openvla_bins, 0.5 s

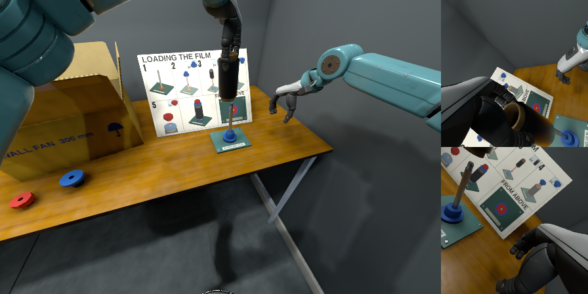R 218 -119 543, 0 72 69, -44 -62 65, 50, tips 15 14 125, 21 79 125, 4 80 126. L 24 -231 398, -1 70 71, -32 67 -67, 50, tips 17 -14 124, 21 -79 125, 3 -78 125. Base. Camera 394, 0 -72 -69

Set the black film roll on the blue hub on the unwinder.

128 128 128 128 128 128 134 128 128 128 128 128 128 128 128 128 138 173 172 126 127 129 94 127 128 128 128 128 128 128 128 128 128 128 128
